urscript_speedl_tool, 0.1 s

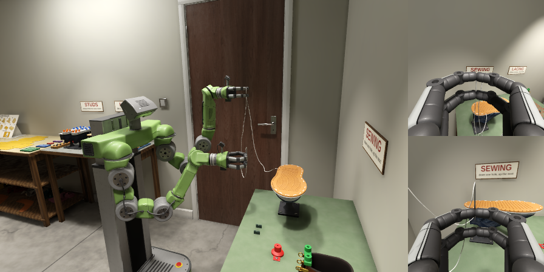R 188 412 1125, 98 0 -21, -21 0 -98, 0, tips 18 -7 130, 18 5 131, -18 6 129, -18 -6 129. L 216 105 1300, 76 -4 -65, -65 -8 -76, 0, tips 18 6 132, 18 -5 132, -18 -5 132, -18 6 132. Base. Camera 1444, -1 24 97, 100 5 0

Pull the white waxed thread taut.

speedl(in_tool([0.000, 0.000, 0.000, 0.00, 0.00, 0.00]), a=5) # right
rq_move(254) # right
set_thumb([0.000, 0.000, 0.000]) # right
set_index([0.000, 0.000, 0.000]) # right
set_middle([0.000, 0.000, 0.000]) # right
set_ring([0.000, 0.000, 0.000]) # right
speedl(in_tool([-0.293, 0.006, 0.021, 0.04, -0.71, 0.21]), a=5) # left
rq_move(255) # left
set_thumb([0.000, 0.000, 0.000]) # left
set_index([0.000, 0.000, 0.000]) # left
set_middle([0.000, 0.000, 0.000]) # left
set_ring([0.000, 0.000, 0.000]) # left
set_base([0.000, 0.000, 0.00])
